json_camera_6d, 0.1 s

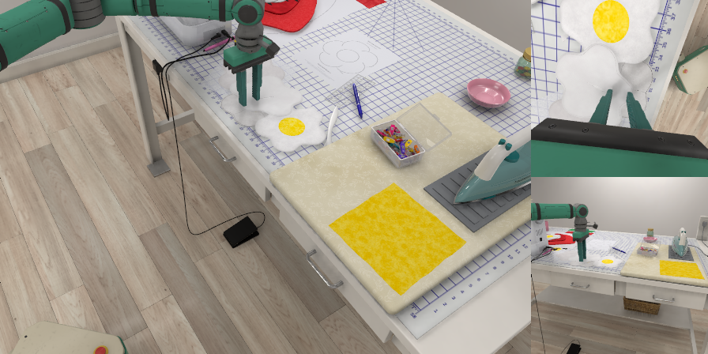R -45 -220 1328, -2 67 74, -81 43 -41, 34. Camera 1763, 2 -67 -74
{"arm": {"position": [-0.045, -0.220, 1.328], "rotation": [0.590, 0.610, -0.529, -0.807, 0.429, -0.406], "gripper": 0.034}}

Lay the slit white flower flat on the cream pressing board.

{"arm": {"position": [-0.043, -0.214, 1.331], "rotation": [0.588, 0.611, -0.530, -0.809, 0.427, -0.405], "gripper": 0.034}}
